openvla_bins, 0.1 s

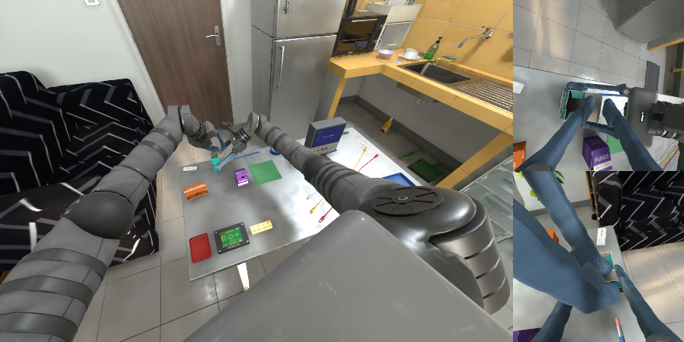R -183 -46 825, -73 61 32, -32 -71 63, 51. L -160 -102 778, 28 22 93, 85 -50 -14, 16. Camera 624, 0 -66 -75

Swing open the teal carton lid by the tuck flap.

128 128 128 128 128 128 97 127 127 127 128 128 128 33
